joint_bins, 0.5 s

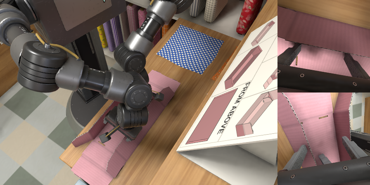R joints 106 6 -130 77 -74 42 46, 510 -171 70, -39 -12 -91, -87 -26 41, 90. L joints 103 -12 -122 88 -56 13 -154, 473 -45 15, 1 0 -100, 28 -96 0, 110. Torso joints 626. Base. Camera 908 -316 887, -48 30 -83, 63 78 -8

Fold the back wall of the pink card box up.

132 123 128 113 132 126 123 208 128 128 128 128 128 128 128 255 128 128 128 128
